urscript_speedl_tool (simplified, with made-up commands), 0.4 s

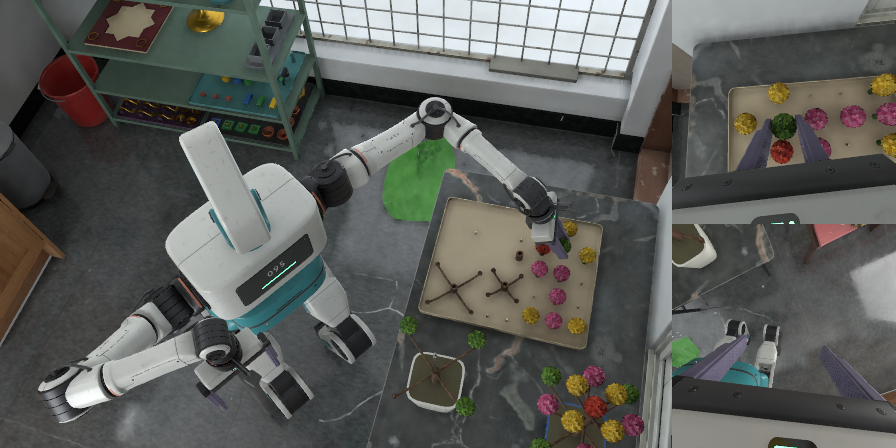R -372 1342 425, 0 100 0, -77 0 -64, 128. L 377 1590 828, 41 91 -10, -23 0 -97, 40. Base. Camera 1671, -12 85 51, 99 14 0

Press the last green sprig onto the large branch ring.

right: speedl(in_tool([0.000, 0.000, 0.000, 0.00, 0.00, 0.00]), a=5)
right: rq_move(0)
left: speedl(in_tool([-0.091, 0.118, -0.181, 0.00, 0.00, 0.00]), a=5)
left: rq_move(195)
set_base([0.000, 0.000, 0.000])
